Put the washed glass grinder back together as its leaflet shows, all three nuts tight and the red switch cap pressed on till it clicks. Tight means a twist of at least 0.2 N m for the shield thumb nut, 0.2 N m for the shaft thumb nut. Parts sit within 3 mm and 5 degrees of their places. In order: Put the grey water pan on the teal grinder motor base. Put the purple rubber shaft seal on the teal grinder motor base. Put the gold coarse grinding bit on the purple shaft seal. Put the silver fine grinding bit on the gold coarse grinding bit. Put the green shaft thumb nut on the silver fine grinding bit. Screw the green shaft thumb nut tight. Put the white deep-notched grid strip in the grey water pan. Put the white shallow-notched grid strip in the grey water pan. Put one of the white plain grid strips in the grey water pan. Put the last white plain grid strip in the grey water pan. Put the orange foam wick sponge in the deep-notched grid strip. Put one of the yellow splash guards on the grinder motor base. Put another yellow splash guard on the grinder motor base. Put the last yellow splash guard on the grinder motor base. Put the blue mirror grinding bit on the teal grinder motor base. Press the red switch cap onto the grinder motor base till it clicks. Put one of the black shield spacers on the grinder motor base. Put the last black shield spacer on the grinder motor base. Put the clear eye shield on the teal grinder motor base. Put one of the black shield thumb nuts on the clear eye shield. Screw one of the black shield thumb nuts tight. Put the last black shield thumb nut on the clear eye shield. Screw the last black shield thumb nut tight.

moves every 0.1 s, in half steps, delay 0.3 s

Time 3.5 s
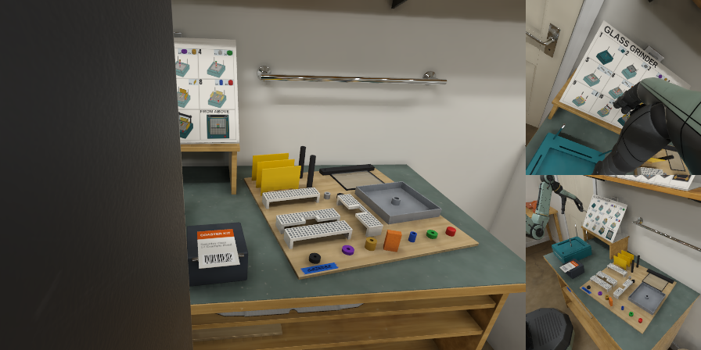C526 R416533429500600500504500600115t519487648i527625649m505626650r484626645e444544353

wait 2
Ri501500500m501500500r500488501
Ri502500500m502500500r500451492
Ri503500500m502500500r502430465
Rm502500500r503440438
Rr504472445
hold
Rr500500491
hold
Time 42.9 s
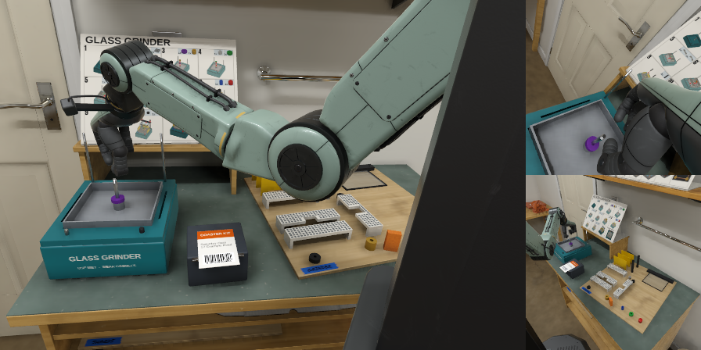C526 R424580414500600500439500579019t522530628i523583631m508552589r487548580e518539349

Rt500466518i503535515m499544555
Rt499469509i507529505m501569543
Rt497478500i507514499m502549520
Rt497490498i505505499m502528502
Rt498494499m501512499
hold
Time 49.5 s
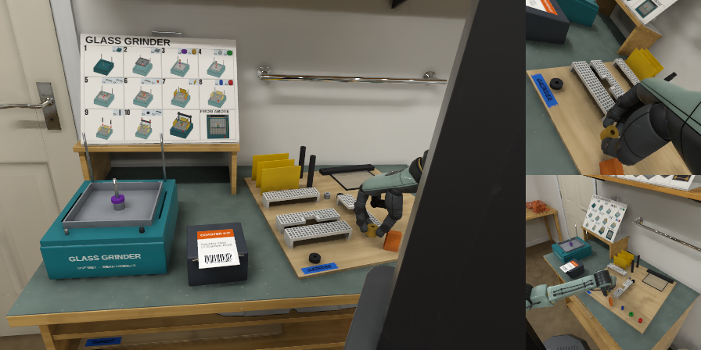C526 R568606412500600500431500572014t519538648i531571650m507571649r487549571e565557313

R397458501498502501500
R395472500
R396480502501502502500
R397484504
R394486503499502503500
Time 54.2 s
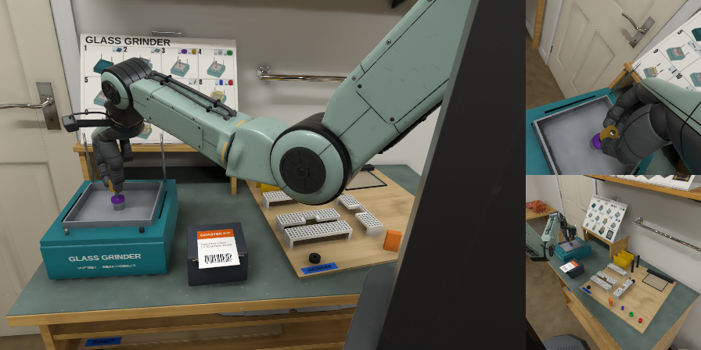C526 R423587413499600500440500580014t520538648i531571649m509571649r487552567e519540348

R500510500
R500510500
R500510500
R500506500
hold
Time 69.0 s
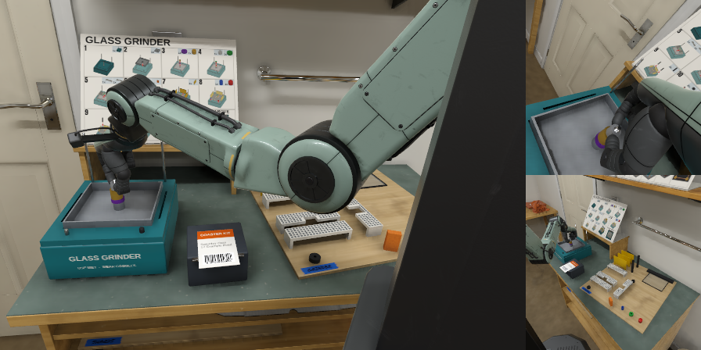C526 R423591414496600505440494580011t521534629i524575630m508554576r487552568e521542347

R500472500m500499506r500498505
R502450499t500501500m500499505r500498504
R504430499m500500502
R533434502499502498500t500497500i500504500m500500501
R575460505499506498500t500496500m500500501
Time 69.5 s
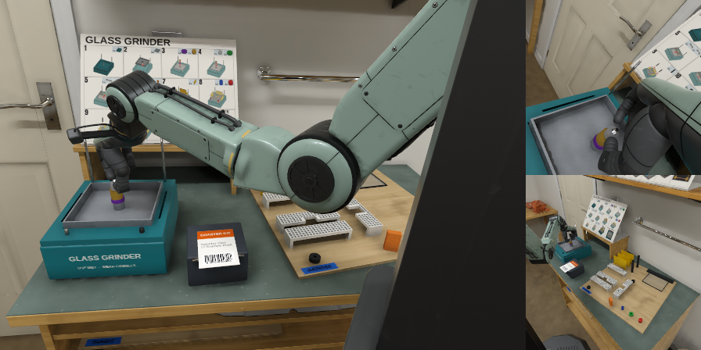C526 R423587414496600505440494580014t522532629i523580631m508553587r487549578e521542347

R607488506499508498500
R620506507499510498500
R623516508499510498500
R621518506501510497500
R621518506501510497500
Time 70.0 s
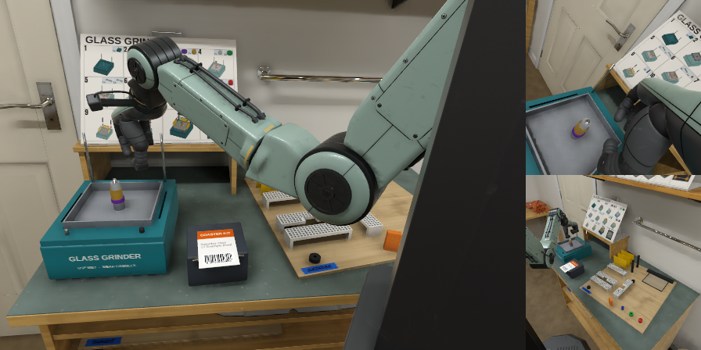C526 R441576415496600505443494582020t522529629i523584631m508552590r487548579e534549343

R623518508499510498500
R624518506499510498500
R624518506499510498500
R621518506499510498500
R621518506501510497500
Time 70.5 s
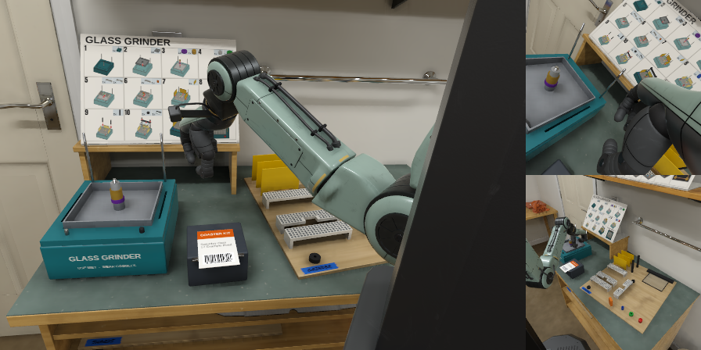C526 R474580417497600505451494587020t522529629i523584631m508552590r487548579e555556333

R621518506501510497500
R621518506499510498500
R620516507499510498500
R620516507501510497500
R620518507501510497500
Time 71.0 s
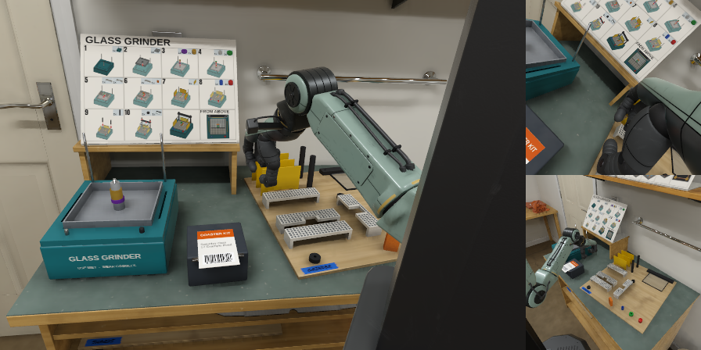C526 R508584419497600505459494591020t522529629i523584631m508552590r487548579e568557319

R617516506502510499500
R614516506501510497500
R611516505501510497500
R610516506501508497500
R613516507499508498500
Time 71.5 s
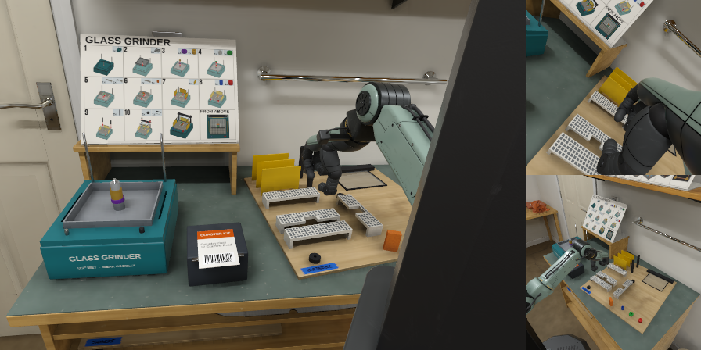C526 R538588421497600506467494594020t522529629i523584631m508552590r487548579e570557310

R615516508499510498500
R618516508501510497500
R620516507501510497500
R621516506498510497500
R620516507498510497500
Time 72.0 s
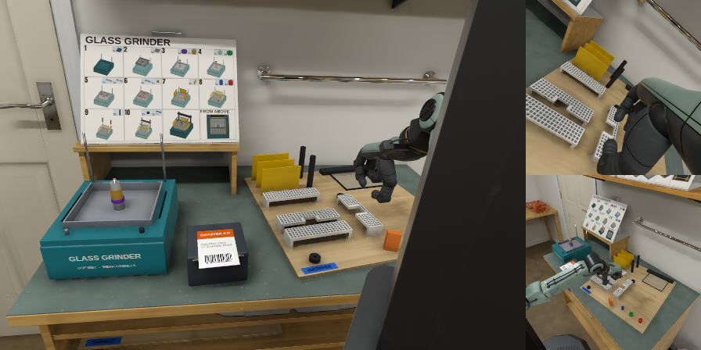C526 R572593423497600506476494597020t522529629i523584631m508552590r487548579e565557311

R618520508499510498500
R608528508499510498500
R574550504
R539566501501504497500
R513560501
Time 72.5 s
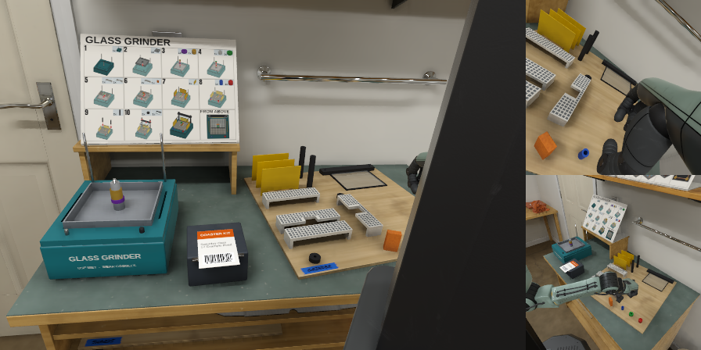C526 R605598425498600506484494599020t522529629i523584631m508552590r487548579e570557323

R501544502
R498524501
R500508500499500498500
hold
hold
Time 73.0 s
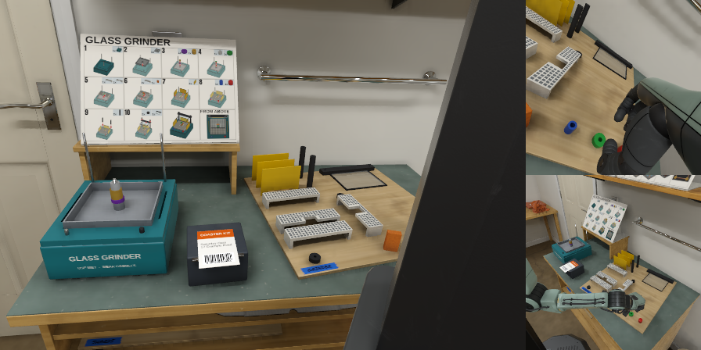C526 R613611425499600506487494599020t522529629i523584631m508552590r487548579e571557324

R498514501
R499530503
R501538502
R501540502
R500536500
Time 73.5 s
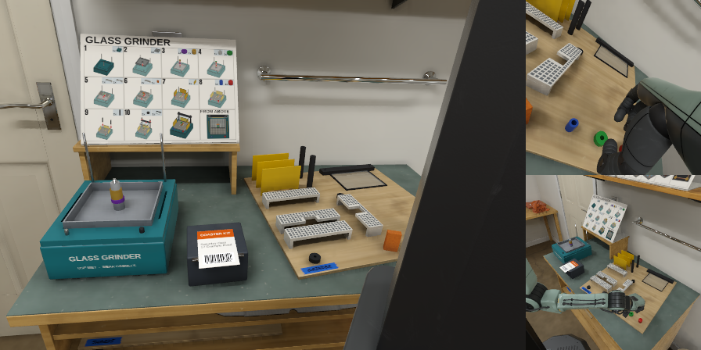C526 R613613425499600506487494599020t522529629i523584631m508552590r487548579e571557324

R499528498t500502500i500498500
R499514498t500505500i500495500
R500504500i500495500
Ri501495500
R500500500t500502500i501495500
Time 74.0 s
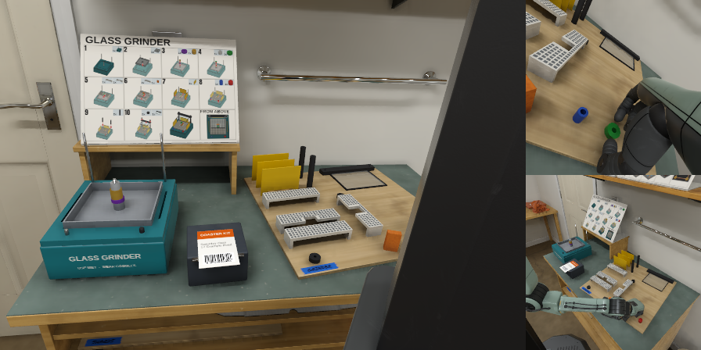C526 R613624425499600506487494599019t522530629i523583631m508552590r487548579e572557325

Ri501495500
Rt500502500i500495500
Rt500501499i500498498m500500499
Rt501504498i501495497m500500496r500500497
Rt501507497i501493496r500500496
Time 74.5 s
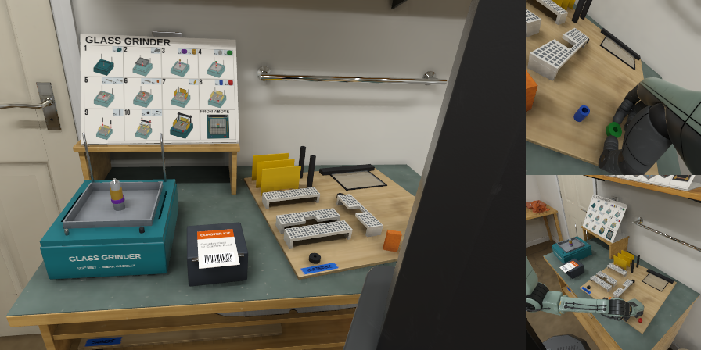C526 R613624426499600506487494599011t522534629i524575631m508552590r487548579e572557325

Rt501507497m500500496
Rt501508497i501491497m500500496r500500497
Rm500500496r500500497
R500496500m500500496r500500497
R500482500m500500496r500501497
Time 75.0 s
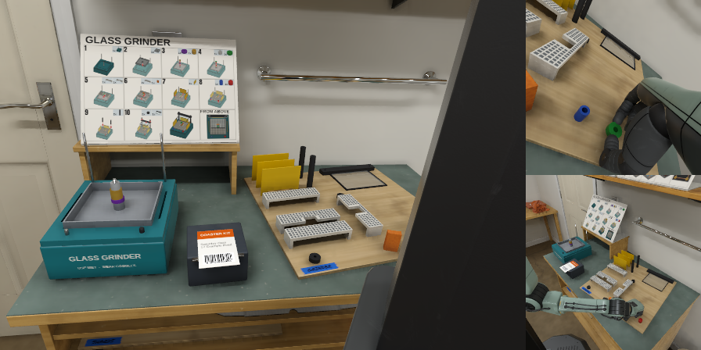C526 R613624426499600506487494599008t522536628i524574630m508553585r487548576e572557324

R497464499m500500496r500501497
R492442498
R482428498500498500500m500501497r500501497
R458420499500494500500
R434418498498488501500
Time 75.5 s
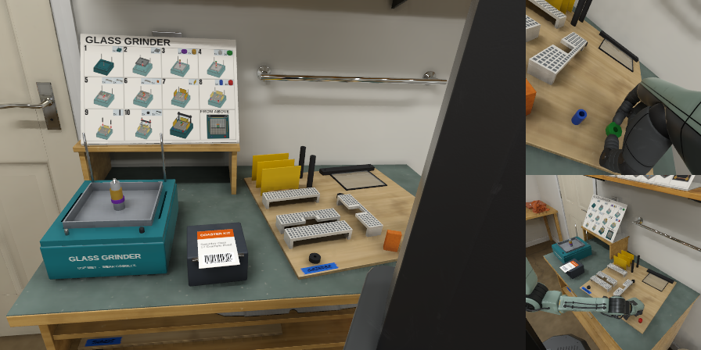C526 R613618425499600506487494599008t522536628i524574631m508553578r487549571e571557323

R413432495498486501500r500502499
R397448496498484501500
R389466495498482501500
R384478495501480502500
R380486493499480503500
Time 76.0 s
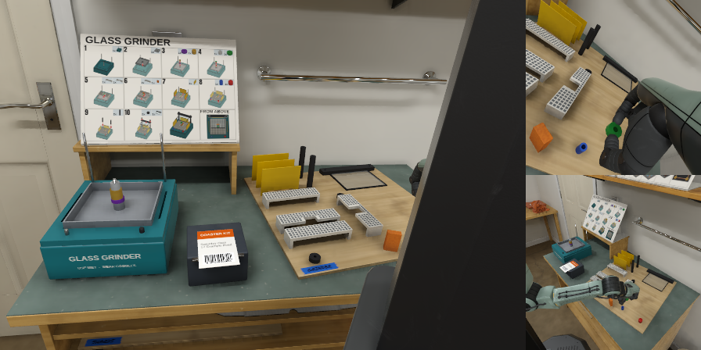C526 R599599425500600506480494598008t522536628i524574631m508554576r487551568e568557319

R380486493499480503500
R383488494499480503500
R383488494499480503500
R381488495499480503500
R381488495501482502500
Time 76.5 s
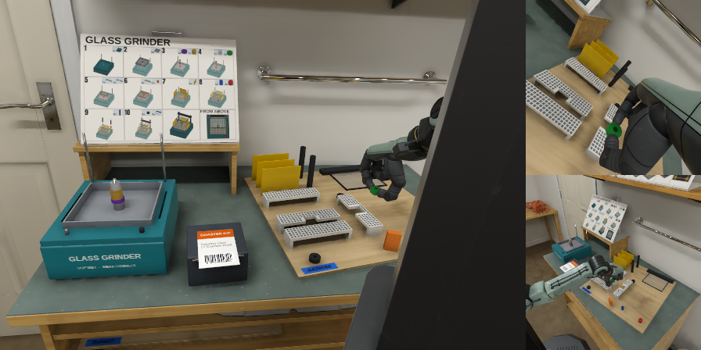C526 R564592422499600505461495592008t523536628i524574631m508554576r487552568e567557311

R380488496502482503500
R380488493501480504500
R380488493499480503500
R381486495499480503500
R380486496499480503500
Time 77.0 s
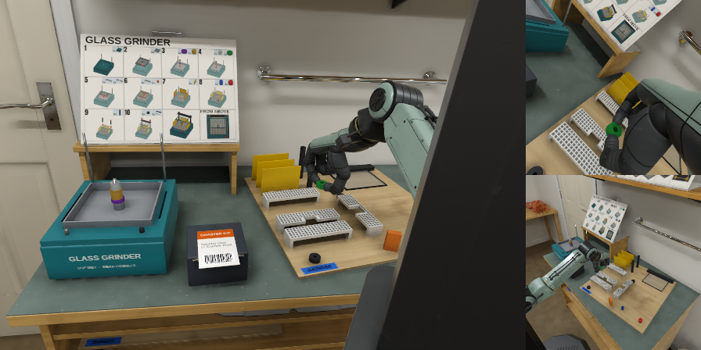C526 R534589421499600505447495585008t522536628i524574631m508554576r487552568e569557313

R380488496499480503500
R380488493499480503500
R380488493499480503500
R380486493499482503500
R381486495499482503500
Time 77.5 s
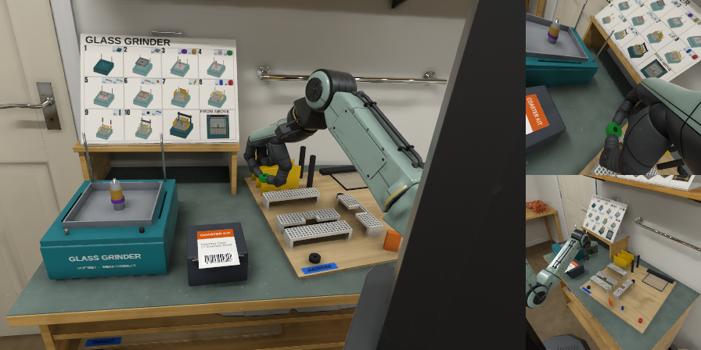C526 R501585419498600504432495574008t522536628i524574631m508554576r487552568e565557325

R381486495499480503500
R380486493501480502500
R379488494501480502500
R380488493499480503500
R383490494499482503500
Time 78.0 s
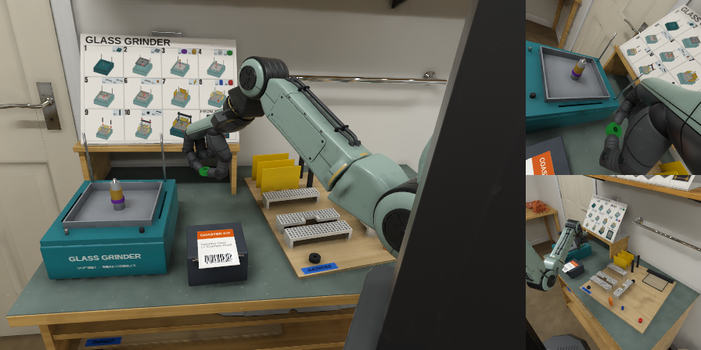C526 R469582417497600503420496560008t522536628i524574631m508554576r487552568e551554339

R386494494501482502500
R399502495501484502500
R416510496499486503500
R445520496
R470526498502496503500
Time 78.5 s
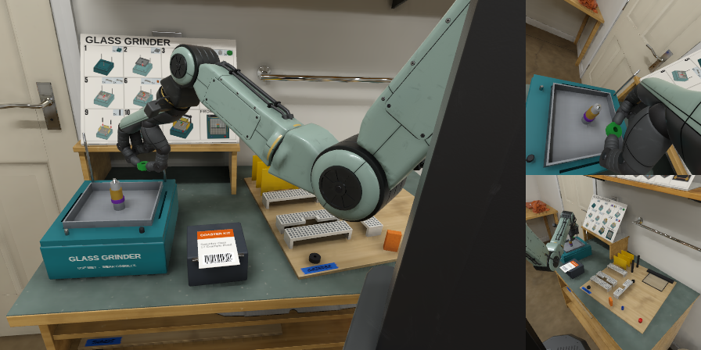C526 R433579414497600502410496544008t523536628i524574631m508554576r487552568e528543352

R487518499
hold
hold
hold
R501502502
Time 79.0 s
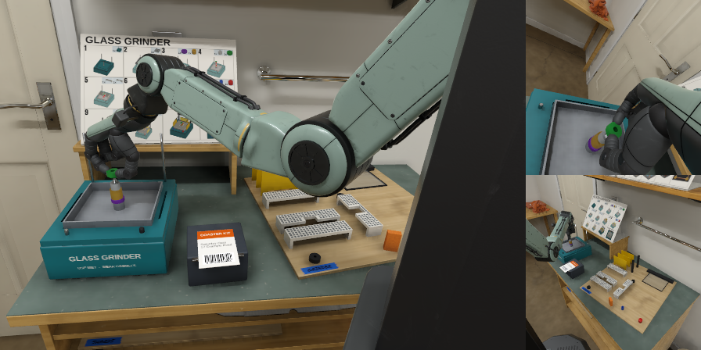C526 R423584414496600502408495539008t522536628i524574631m508554576r487552568e523540354

R503504501498500501500
R504508499
R503508501
R500508500
R500508500
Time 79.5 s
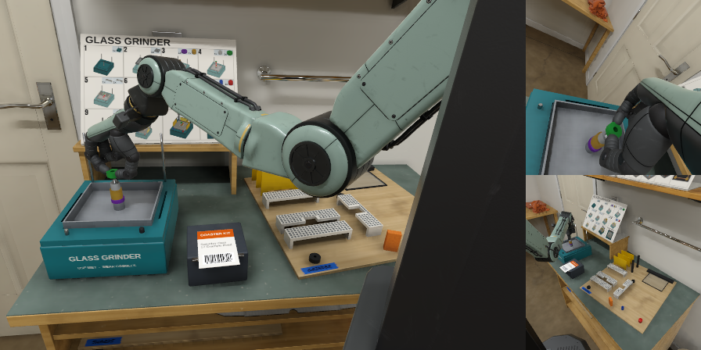C526 R423584414495600502408495539008t522536628i524574631m508554576r487552568e523541354

R500506500
hold
R502500499
hold
hold
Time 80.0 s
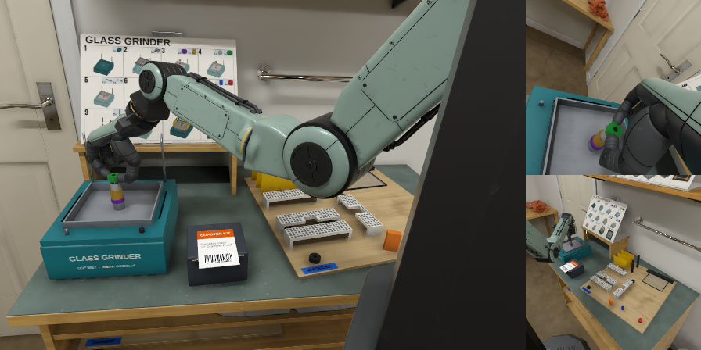C526 R423586414495600502408495539008t523536628i524574631m508554576r487552568e524541354

R502500499500516500500
R502500499500532500500
R502500499500536500500
R502500499500538500500
R502500499500538500500
R502500499502536499500
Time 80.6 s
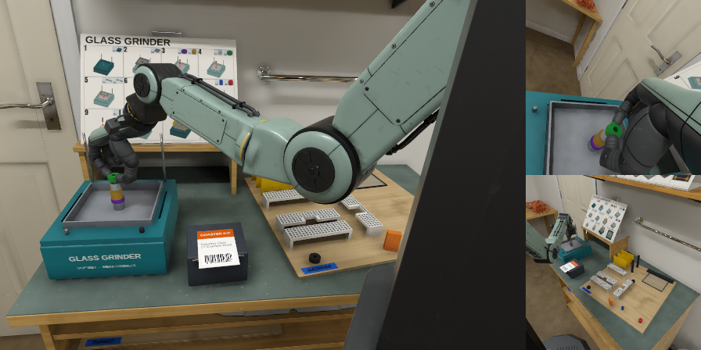C526 R423587414495600502417495556008t522536628i524574631m508554576r487552568e524542351

R502500499502536499500
R502500499500538500500
R502500499500538500500
R501500497502536499500
R502500499502536499500
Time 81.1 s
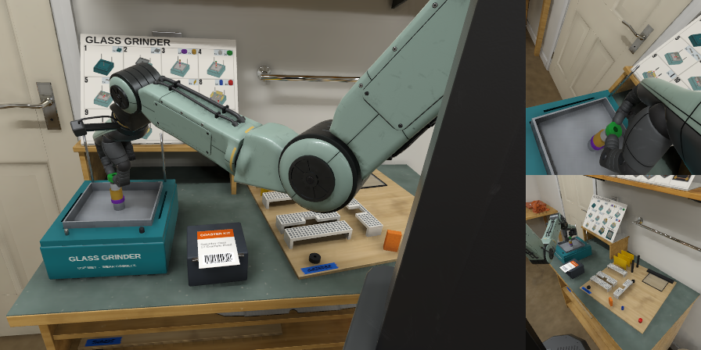C526 R423587414496600504442495582008t522536628i524574631m508554576r487552568e521542347

R502500499500534500500t500505498i501493497
R502500499500522500500t500502499i500497499
Rt500499500i500501500
R500500500
Rt500499500
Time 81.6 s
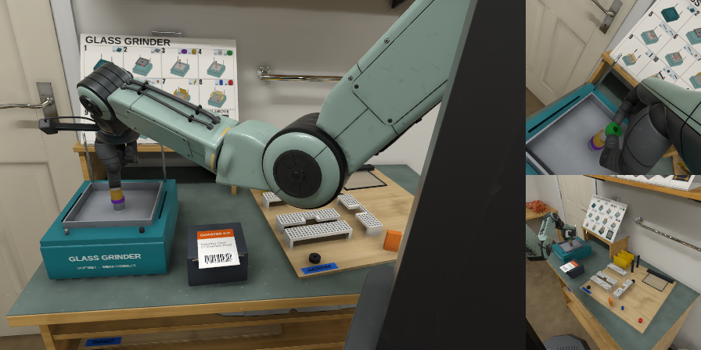C526 R424587413497600505469494595008t522536628i524574631m508554576r487552568e516540345

Rt500499500i500501500
Rt500496500i499503500
Rt500492502i499508499m500499504r500498503
Rt500493500m500499508r500499506
Rt500498500i499504500m500498509r500499506
Rt500502499m500500507r500499507
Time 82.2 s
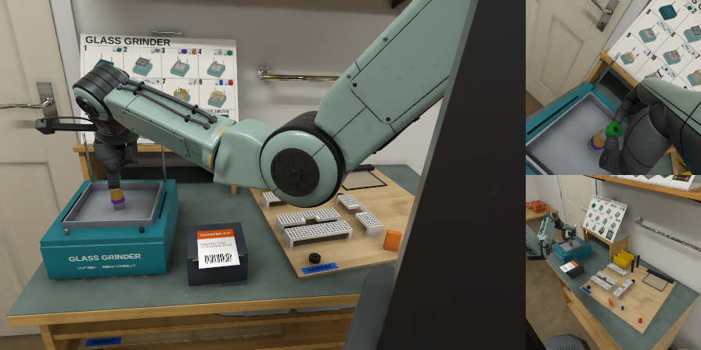C526 R424587413498600505470494595014t522533628i523578631m508554576r487552568e515539345

Ri500499500m500500505r500499505
Rm500501504r500498505
hold
hold
R509498521499498498500
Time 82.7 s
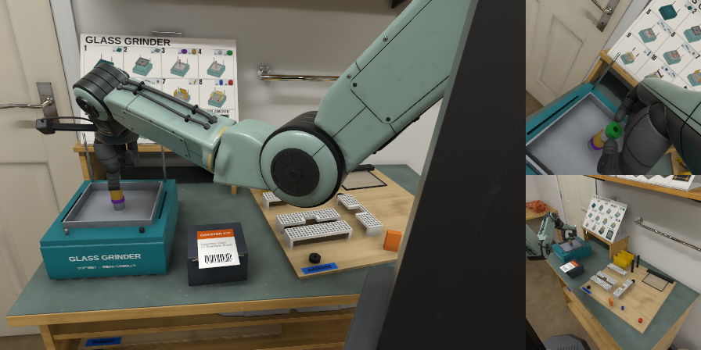C526 R424587413498600505470494595019t522530628i523583630m508552587r487549577e515539345

R515498538
R508498519500498500500
R491498494501496502500
R477500484
R470500487500496500500t502502500
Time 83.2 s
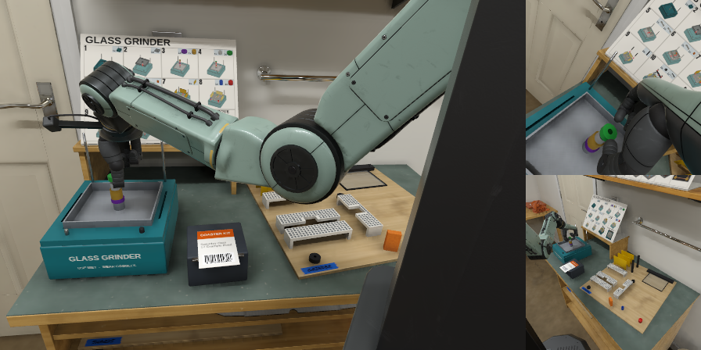C526 R426586418498600505469495595020t522528629i523583630m508553589r487548579e516539347

R467498498
R471498503500496500500t503503499
R495500477t502504499
R521500448500496500500
R526500463t500501500
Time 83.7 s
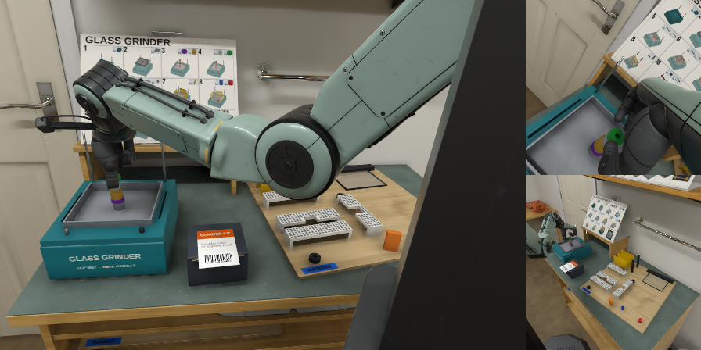C526 R421586415498600505466495594020t521528630i523583630m508553589r487548579e513537347

R520498501500496500500t499499500
R524502518
R532502515500498500500i500496499
R533500502500498500500i500496499
R528500498500498500500i500496499
